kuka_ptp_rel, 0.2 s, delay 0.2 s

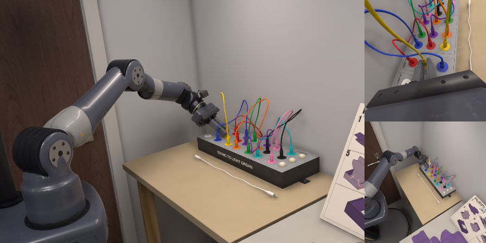R joints -36 77 32 -53 81 107, 687 242 76, 43 -66 -62, -84 -54 -1, 10. Torso joints 535. Base. Camera 61 -956 554, 34 89 -30, 91 -39 -11

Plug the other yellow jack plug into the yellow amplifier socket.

PTP_REL {A1 0.01, A2 0.25, A3 -0.41, A4 -0.01, A5 0.37, A6 -0.40}
GRIP(24.5)
